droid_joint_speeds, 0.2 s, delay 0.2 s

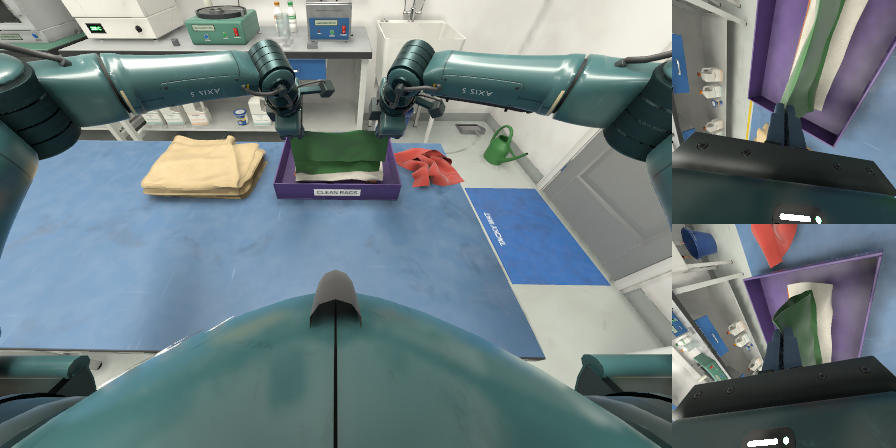R joints 99 27 -101 81 -110 63 -30, 647 -114 169, 58 4 -82, -82 -1 -58, 3. L joints 99 24 -100 80 -110 63 -28, 645 92 169, 58 -6 -82, -82 0 -58, 3. Torso joints 347. Base. Head 0 52. Camera 105 0 468, 62 0 -78, 0 -100 0

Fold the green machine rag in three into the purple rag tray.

[-0.21, -0.13, -0.07, -0.30, -0.30, -0.32, 0.06, 0.96, -0.20, -0.11, -0.07, -0.28, -0.29, -0.33, 0.06, 0.96, 0.000, 0.000, 0.000, 0.00, 0.00, 0.00]
